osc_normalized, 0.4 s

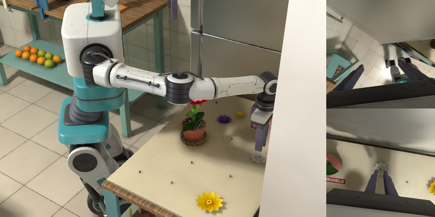R 600 -382 897, -1 0 -100, -64 -77 1, 22. L 378 287 1155, 0 0 -100, 0 -100 0, 128. Base. Camera 145 -1532 1890, 8 82 -57, 99 -12 -3

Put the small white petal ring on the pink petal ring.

[0.002, -0.002, -0.045, 0.000, 0.000, 0.000, 0.66, 0.000, 0.000, 0.000, 0.000, 0.000, 0.000, -1.00, 0.000, 0.000, 0.000]
